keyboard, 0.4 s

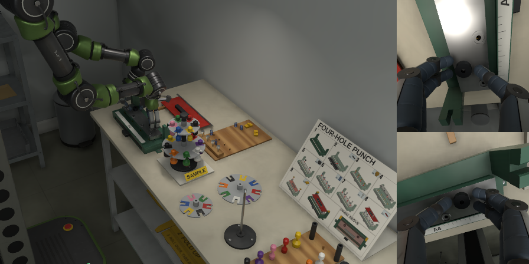R -168 1162 1661, 2 100 -7, 35 -7 -94, 31, tips 0 -26 145, 12 22 146, -12 23 147. L -253 1162 1796, 6 100 2, -96 7 -26, 31, tips 0 26 145, 12 -22 146, -12 -22 146. Base. Camera 2038, 1 58 81, 100 -2 0

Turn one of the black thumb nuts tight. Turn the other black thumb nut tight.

R> a1 r1 s1 q45 thumb 0 3 0 L> f1 q45 thumb 0 -2 0 middle 0 -2 1
